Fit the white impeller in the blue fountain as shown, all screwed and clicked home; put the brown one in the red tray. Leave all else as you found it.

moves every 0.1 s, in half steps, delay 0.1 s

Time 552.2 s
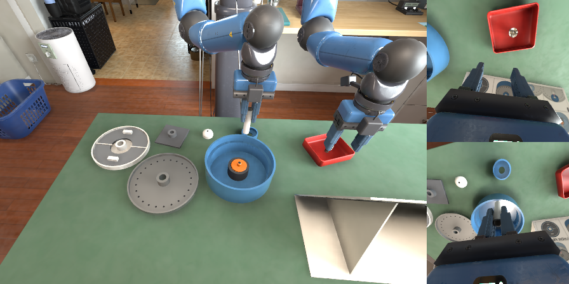C547 R524597360500600500600500495017e487561426 L584605343500600500600500494060e578563421

R475504417
R472510431
R480520461
R492526486
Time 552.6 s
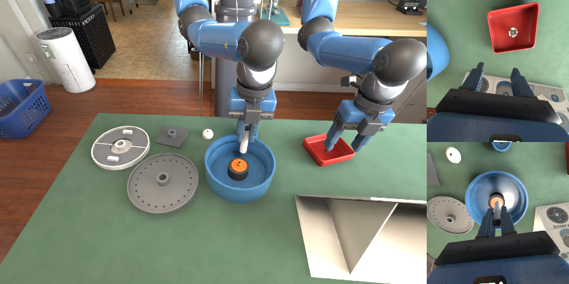C547 R519598341500600501600500495017e488554413 L584605343500600500600501494060e578563421

R497518499
hold
hold
R500500500
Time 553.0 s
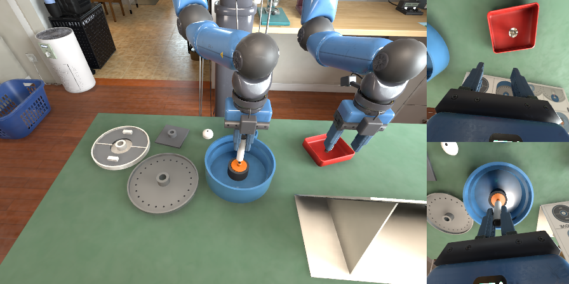C547 R518601341500600500600500495017e488554413 L584605343499600500600501494060e578563421

hold
hold
hold
R500512500
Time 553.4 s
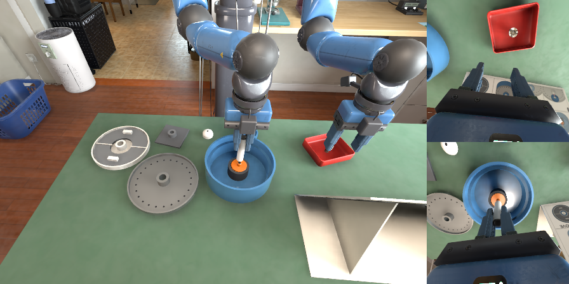C547 R518602340500600500600500495017e488554413 L584605343499600500600501494060e578563421

R499522498
R499520498
R500512500
R500508500
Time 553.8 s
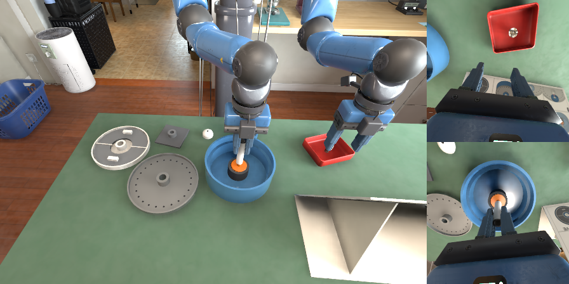C547 R518605340500600500600500495017e488554413 L584605343499600500600501494060e578563421

R500506500
R500504500
hold
R500504500
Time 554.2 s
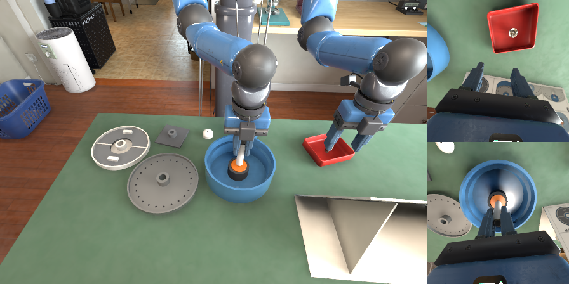C547 R519606340500600500600500495017e488554413 L584604343499600500600501494060e578563421

hold
hold
R500500500
R500496500
hold
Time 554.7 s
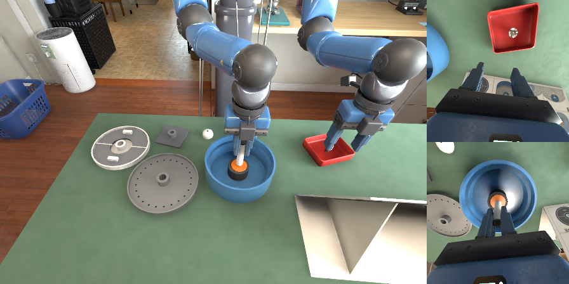C547 R519606340500600500600500495017e488554414 L584605343499600500600501494060e578563421

R500500500
R501504502
R501508502
R500508500
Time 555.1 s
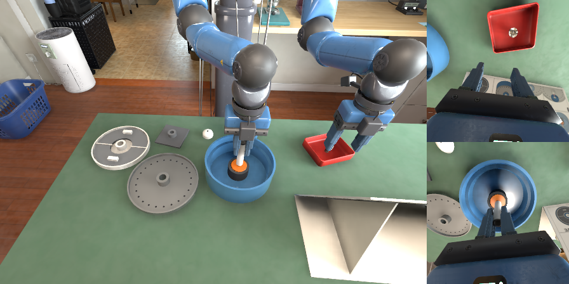C547 R519606340500600500600500495017e488554413 L584605343499600500600501494060e578563421

L500500500
hold
hold
R500506500
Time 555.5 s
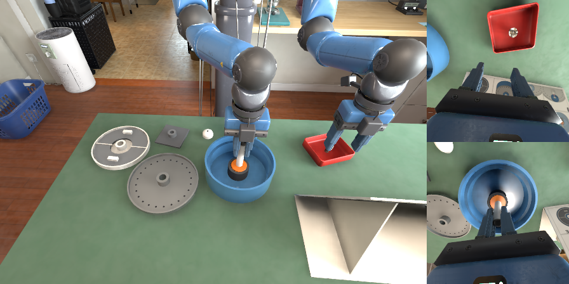C547 R519607340500600500600500495017e488554414 L584605343499600500600501494060e578563421

R500512500
R500516500
R500520500
hold
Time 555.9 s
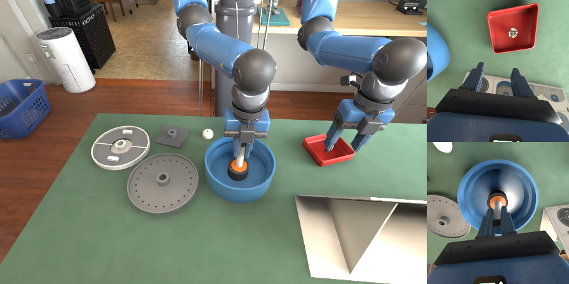C547 R519608340500600500600500495017e488554413 L583604344500600500600500494060e578563421

hold
R499514498
R499508498
R500502500
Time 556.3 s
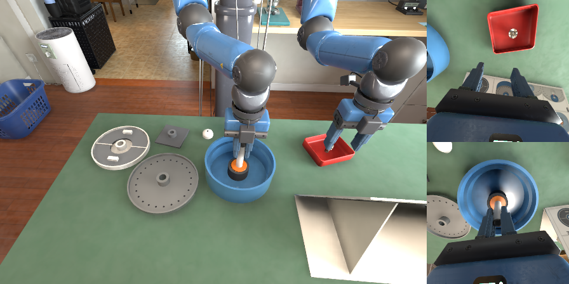C547 R519608340500600500600500495017e488554413 L583604344499600500600500494060e578563421

R500496500
hold
hold
hold
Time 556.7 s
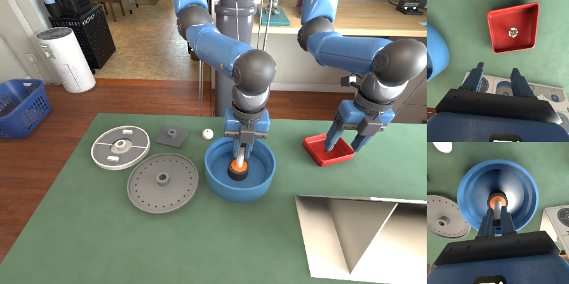C547 R519608340500600500600500495017e488554414 L584605343499600500600501494060e578563421

R499496498500500500519
hold
hold
hold
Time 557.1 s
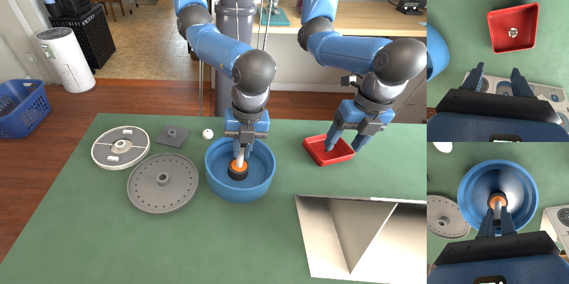C547 R519608340500600500600500495017e488554414 L584605343499600500600501494060e578563421

hold
hold
R501484502
R501460502
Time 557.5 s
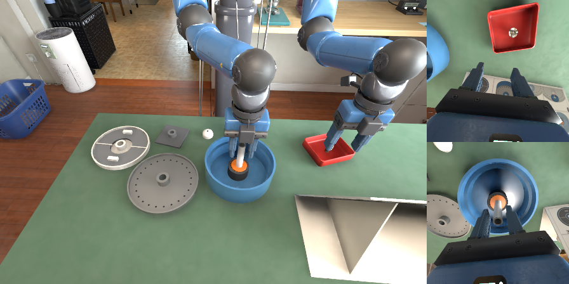C547 R519608340500600500600500495036e488554413 L584605343499600500600501494060e578563421

R496446502500500500511
R489446505
R467458509
R438480517500500500500
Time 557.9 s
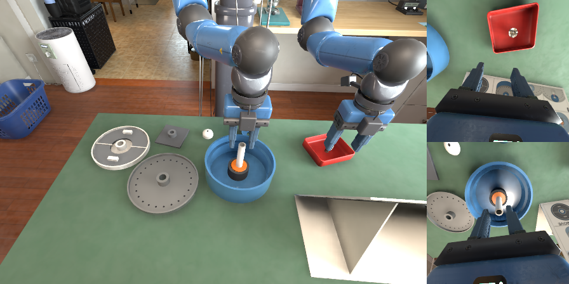C547 R517596341500600500600500495040e486555414 L584605343499600500600501494060e578563421

R415500526
R402510529
R397520529
R399528528
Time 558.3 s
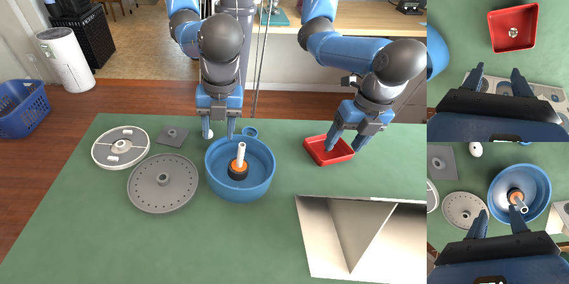C547 R498597346500600500600500495047e477561422 L583605343499600500600501494060e578563421

R402534529
R404534528
R404534528
R401534527
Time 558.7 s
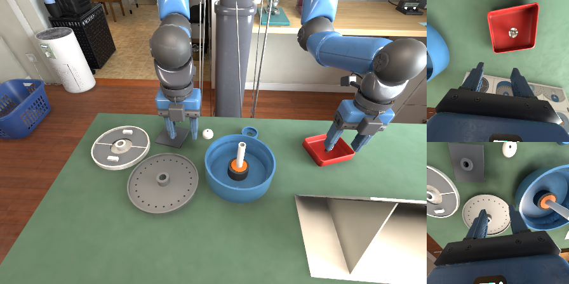C547 R476604352500600500600500495047e469565430 L584605343499600500600501494060e578563421

R401534527
R402534529
R402534529
R403532526
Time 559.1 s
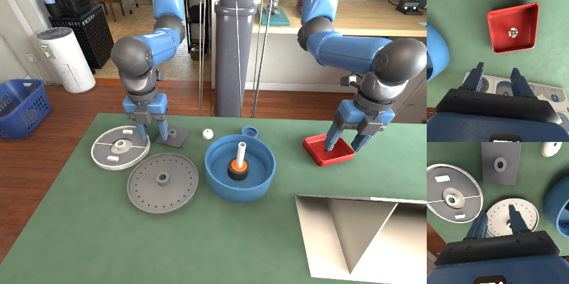C547 R454611358501600500600499495047e463567437 L583605343499600500600501494060e578563421

R405532526
R405532527
R419528524
R440520518
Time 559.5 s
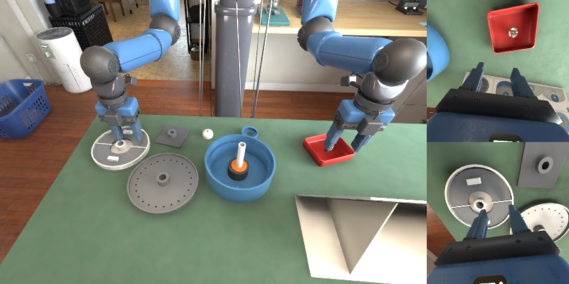C547 R436618363501600500600499495047e460567439 L584605343499600500600501494060e578563421

R465510510
R486504503
hold
hold
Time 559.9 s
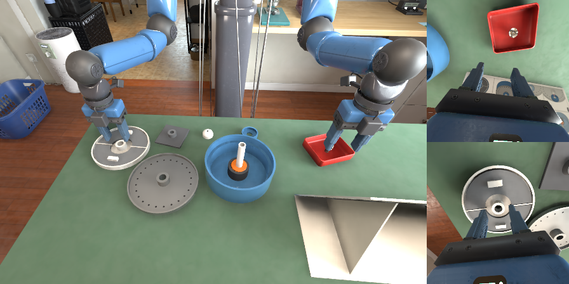C547 R427621366500600500600500495047e458567439 L583605343500600500600501494060e578563421

hold
R500498500
hold
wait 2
R501516497
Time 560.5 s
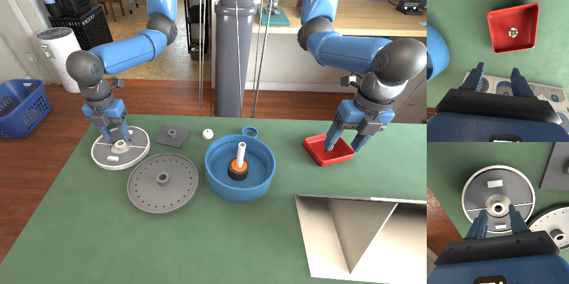C547 R427621366500600500600500495047e458567439 L583605343500600500600501494060e578563421

R501530497
R502532499
R500526500
R500514500
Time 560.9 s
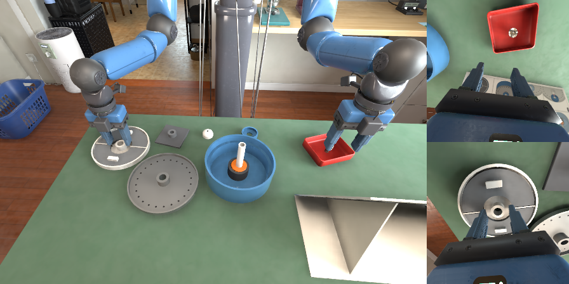C547 R427626365500600500600500495047e458567439 L584605343499600500600501494060e578563421

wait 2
R501500502500500500460
R500500500500500500460
R500500500500500500460
hold
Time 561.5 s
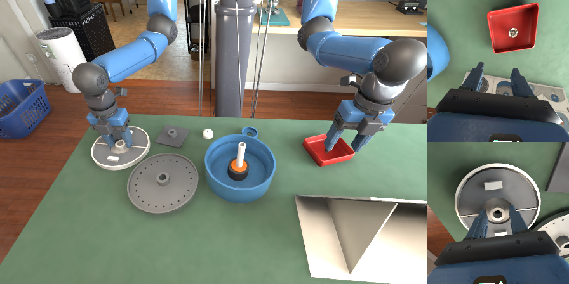C547 R427628366500600500600500495047e458567439 L584605343499600500600501494060e578563421

R500500500500500500460
R500500500500500500490
R500500500500500500490
R500500500500500500490
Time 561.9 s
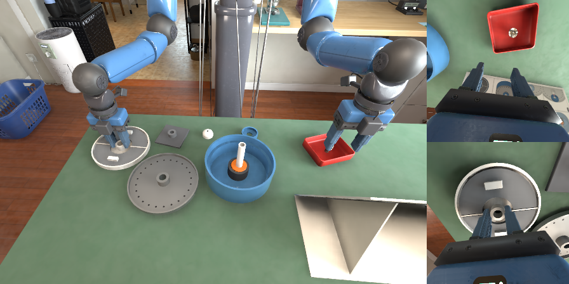C547 R427628365500600500600500495031e458567439 L584605343499600500600501494060e578563421

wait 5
R502476499
R507454495
R522448485
R540452475
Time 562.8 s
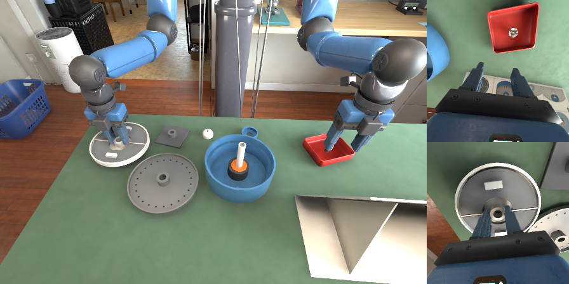C547 R428622365500600500600500495031e458567439 L583605343500600500600500494060e578563421

R560456463
R576458454
R584458453
R585458455
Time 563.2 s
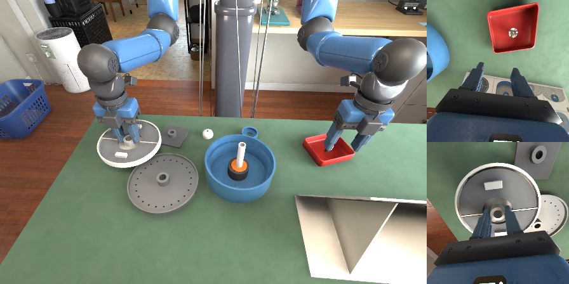C547 R442612356500600500600500495031e460566434 L584605343500600500600500494060e578563421

R587460460
R589460464
R590458466
R592458471
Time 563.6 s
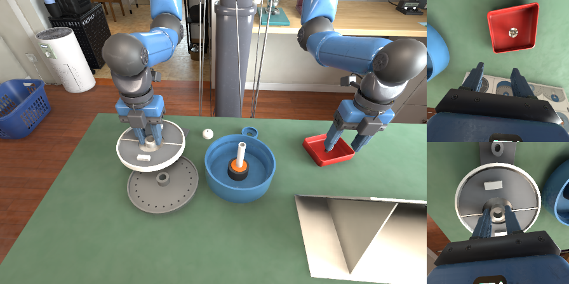C547 R464602346500600500600500495031e466562424 L583605343500600500600500494060e578563421

R593460475
R595460479
R596464481
R600470485
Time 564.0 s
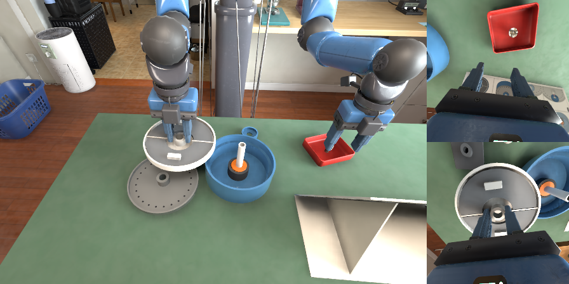C547 R483595342500600500600500495031e472560419 L584605343500600500600500494060e578563421

R602480491
R603490493
R601496498
R593500501
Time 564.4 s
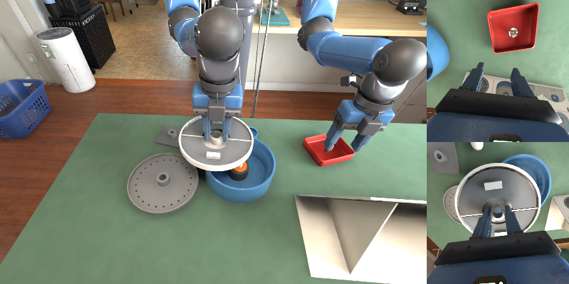C547 R505592340500600500600500495031e481556413 L584605343500600500600500494060e578563421

R570506502
R545510504
R519508503
hold
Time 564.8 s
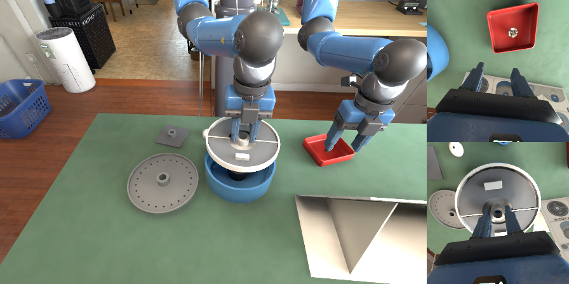C547 R519594340500600500600500495031e488553412 L584605343499600500600501494060e578563421

hold
hold
hold
hold
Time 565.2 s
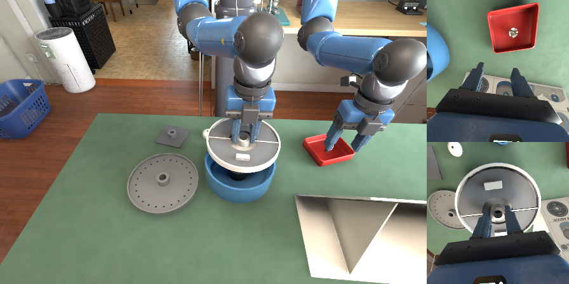C547 R519594340500600500600500495031e488553412 L583605343500600500600501494060e578563421

R501504502
R501508502
R499508503
R499508503
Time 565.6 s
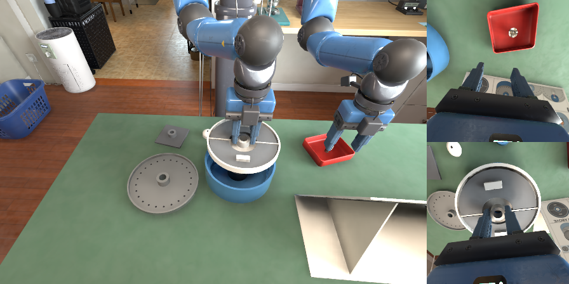C547 R519595340500600500600500495031e488553412 L584605343499600500600501494060e578563421

R500508500
R500506500
hold
hold
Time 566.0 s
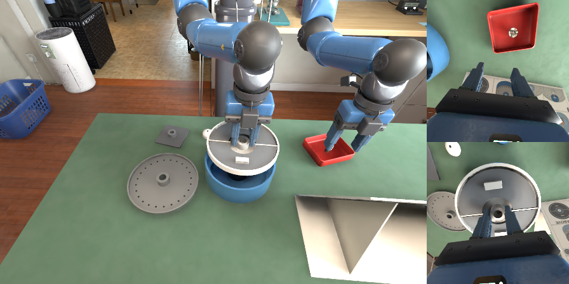C547 R519597340500600500600500495031e488553413 L584605343499600500600501494060e578563421

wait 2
R500516500
R500534500
R501544502
R500546500
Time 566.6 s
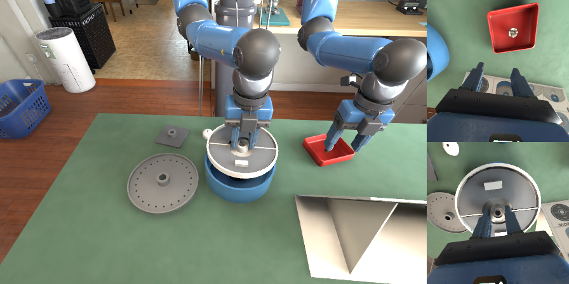C547 R519601340500600500600500495031e488554413 L584605343499600500600501494060e578563421

R500548500
R499546503
R499538503
R500530500
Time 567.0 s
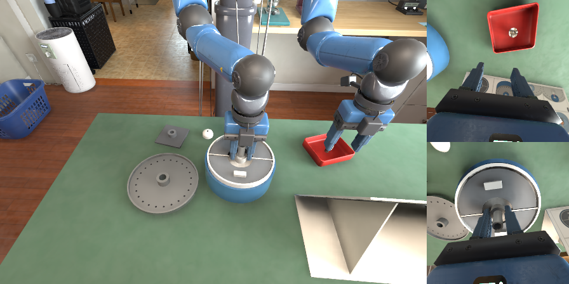C547 R519612340500600500600500495031e487554414 L584605343499600500600501494060e578563421

R500516500
hold
hold
R501500502500500500516
hold
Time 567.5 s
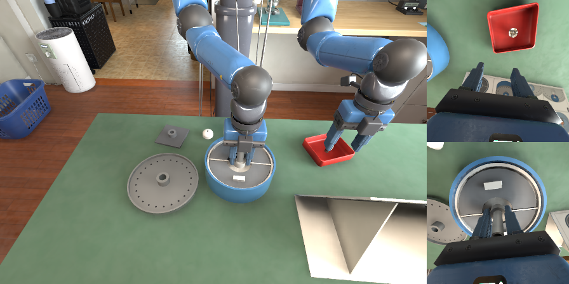C547 R519616340500600500600500495031e487554414 L584605343499600500600501494060e578563421

hold
hold
hold
hold
R498486501
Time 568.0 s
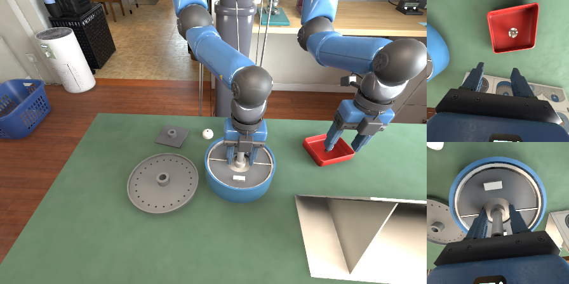C547 R519616340500600500600500495047e488554414 L584605343499600500600501494060e578563421

R498464501
R500440500
R500422500
R496422500500500500504
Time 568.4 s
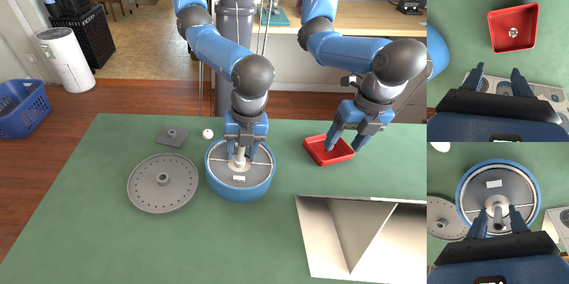C547 R519609340500600500600500495047e487555414 L584605343499600500600501494060e578563421

R488442498
R465464495
R438484491
R418502488
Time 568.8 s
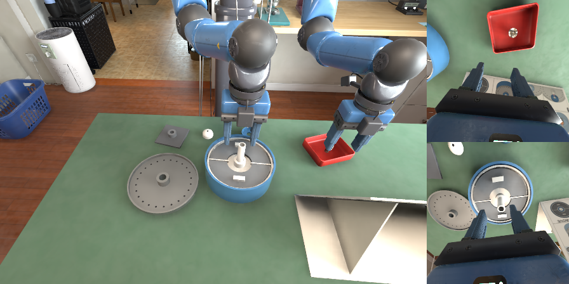C547 R515596340500600500600500495051e486554413 L584605343499600500600501494060e578563421

R406518486
R406532486
R411544488
R418552488
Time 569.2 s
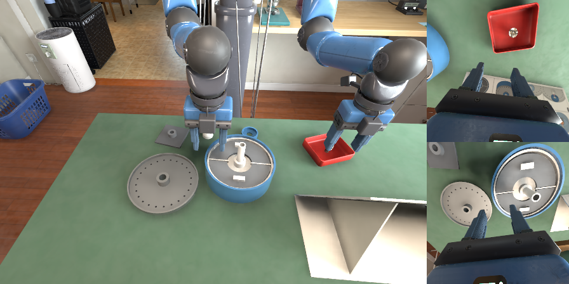C547 R496599337500600500600500495051e478556413 L583605343499600500600501494060e578563421

R418554488
R419552487
R422552488
R436544491
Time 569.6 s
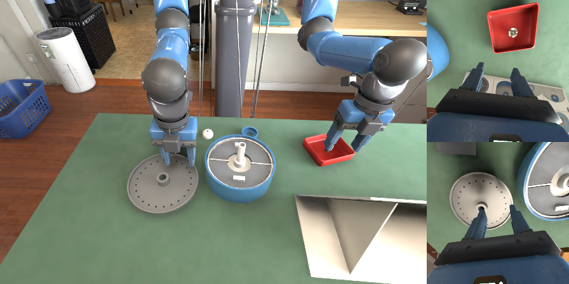C547 R477611334500600501600500495051e471557414 L584605343499600500600501494060e578563421

R452530494
R473518496
hold
R498500501
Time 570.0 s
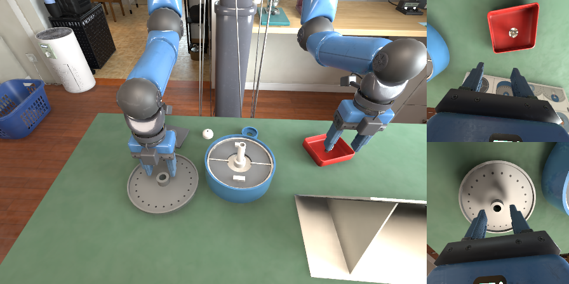C547 R466619333500600500600500495051e467556412 L583605343500600500600500494060e578563421

hold
hold
hold
R500520500
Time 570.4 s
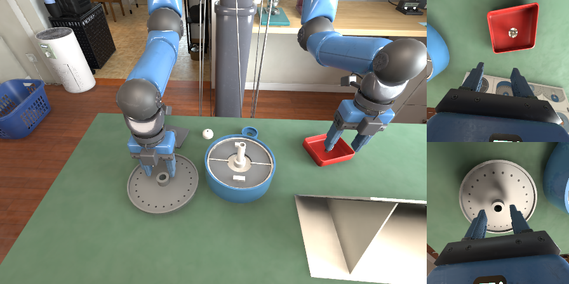C547 R466618333500600500600500495051e467556412 L584605343499600500600501494060e578563421

R502540499
R502542499
R500534500
R500520500
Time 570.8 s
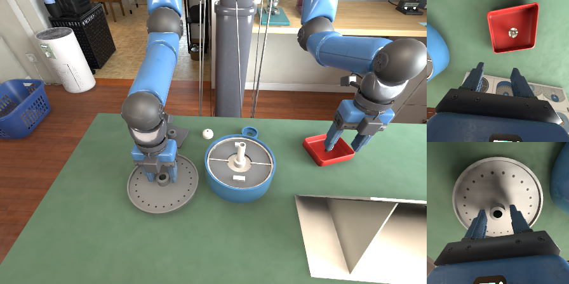C547 R466626332500600500600500495051e467556411 L584605343499600500600501494060e578563421

hold
hold
R500498500498500501460
R500500500500500500460
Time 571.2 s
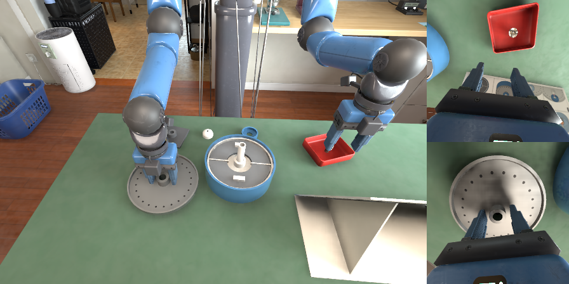C547 R466628332500600500600500495051e467555411 L584605343499600500600501494060e578563421

R500500500500500500460
hold
R498500501500500500461
hold
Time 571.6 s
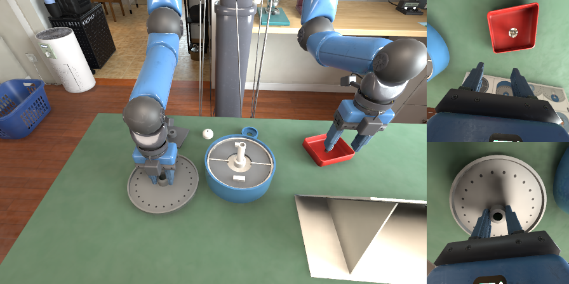C547 R466628332500600500600500495033e467555411 L584605343499600500600501494060e578563421

hold
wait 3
R501472502
R503440501
R506412500
